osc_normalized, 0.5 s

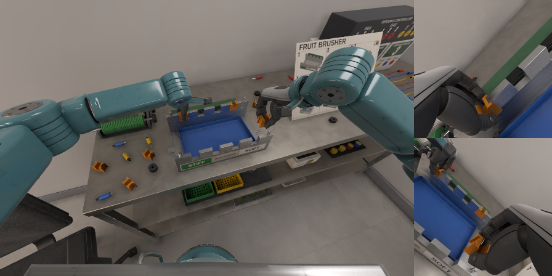R 477 -172 1022, 0 0 -100, 96 29 0, 16, tips 15 30 124, 21 61 125, 4 61 126. L 595 93 926, 0 2 -100, -97 -24 -1, 16, tips 16 -32 124, 21 -63 125, 4 -63 125. Base. Head 0 52. Camera 143 0 1359, 62 0 -78, 0 -100 0

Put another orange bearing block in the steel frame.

[-0.001, 0.031, -0.191, 0.000, 0.013, 0.028, 0.98, 0.000, 0.000, 0.000, 0.000, 0.000, 0.000, 0.000, 0.000, 0.000, 0.000, 0.000, 0.000, 0.000, 0.000, 0.000, 0.64, -0.009, 0.114, 0.037, 0.003, -0.071, 0.020, -0.002, -0.060, 0.023, 0.000, 0.000, 0.000, 0.000, 0.000]
